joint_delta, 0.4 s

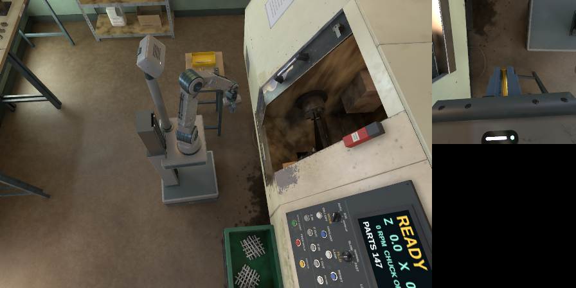R joints -64 11 -31 129 -8 42 -56, 376 175 114, 10 -16 -98, -99 -9 -9, 9. Torso joints 511. Base. Camera 128 -704 1545, 7 41 -91, 99 -13 1

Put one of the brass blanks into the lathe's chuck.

R595477439523402450425491 B500500500
